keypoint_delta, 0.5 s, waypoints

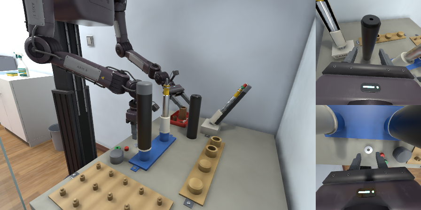R -80 364 619, 0 100 0, -39 0 -92, 44. L 145 263 757, 57 50 -66, -76 0 -65, 66. Base. Camera 420, 1 34 94, 100 -3 0

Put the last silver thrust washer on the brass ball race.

R499550500500500500500500499 L500500500 B500500500
